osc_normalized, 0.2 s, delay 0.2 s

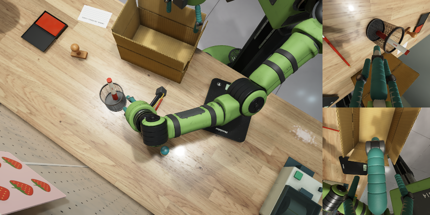R 410 53 280, 0 0 -100, 0 -100 0, 102. L 652 209 114, 18 -60 -78, 82 -35 46, 33. Camera 633 440 897, -9 -23 -97, -95 32 1

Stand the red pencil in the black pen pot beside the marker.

[0.000, 0.000, 0.000, 0.000, 0.000, 0.000, -1.00, -0.034, 0.081, -0.056, 0.201, 0.030, -0.084, 0.35]
